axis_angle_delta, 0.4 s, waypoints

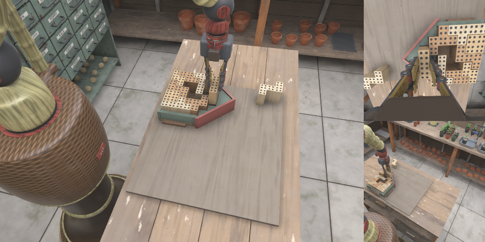R 567 252 1000, 1 0 -100, -100 9 -1, 25. Base. Camera 605 -425 1646, -15 60 -78, 98 16 -6

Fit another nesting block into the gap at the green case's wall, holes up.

position: 0.0 0.0 -4.0; rotation: -0.12 0.99 -0.02 0.6; gripper: 0.1
base: 0.0 0.0 0.0
